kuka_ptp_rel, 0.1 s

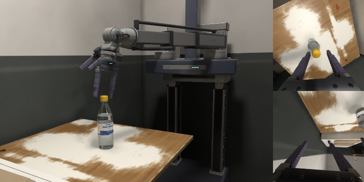R joints 19 10 10 0 -35 0, 633 -368 1078, 78 -26 -57, 32 95 0, 80. L joints -18 184 201 2 -78 -94, 841 -100 982, 19 -9 -98, 90 -37 21, 58. Torso joints 725. Camera 1571 468 1129, -86 -49 -14, -49 87 -2

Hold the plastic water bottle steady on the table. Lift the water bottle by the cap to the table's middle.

L: PTP_REL {A1 0.39, A2 -5.9, A3 -5.9, A4 1.38, A5 3.12, A6 1.51}
